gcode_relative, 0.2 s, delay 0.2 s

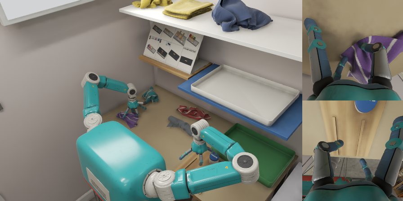R 369 -198 120, -1 -1 -100, -64 -77 1, 60, tips 0 -37 123, 96 0 109, 0 36 123, -96 0 108. L 453 454 12, -1 -1 -100, -21 -98 1, 42, tips 0 28 123, 91 0 113, 0 -28 122, -94 0 111. Base. Camera -340 -722 1153, 51 62 -59, 73 -68 -8

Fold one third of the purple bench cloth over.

T1 G91 G1 X0.0 Y0.0 Z0.0 A0.0 B0.0 C0.0 S60.4
T2 G91 G1 X0.2 Y-0.8 Z-0.9 A0.0 B0.0 C0.0 S4.4
T2 M100 (thumb) 0.0 -8.0 -3.4
T2 M100 (index) -3.0 0.0 2.8
T2 M100 (middle) 0.0 10.9 -5.5
T2 M100 (ring) 3.5 0.0 2.9
